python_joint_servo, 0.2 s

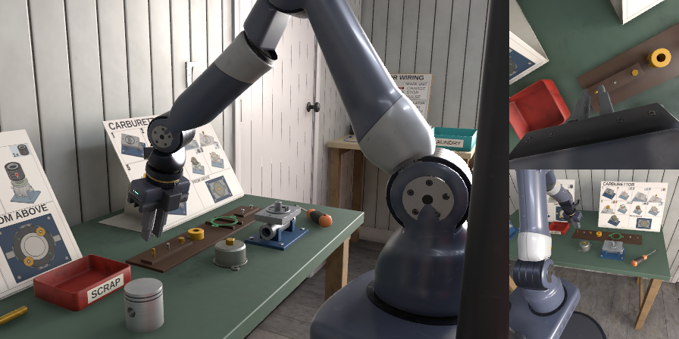R joints -16 39 91 -11 32 26, 563 123 66, 33 -1 -94, -2 -100 0, 17. Torso joints 480. Base. Camera -160 664 382, 63 -75 -21, -77 -64 0
arm.servo_j([-0.282, 0.685, 1.582, -0.185, 0.558, 0.446])
arm.gripper.move(0.017)
torso.move(0.480)
base.move(0.000, 0.000, 0.000)

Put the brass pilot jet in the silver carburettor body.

arm.servo_j([-0.282, 0.702, 1.587, -0.191, 0.537, 0.452])
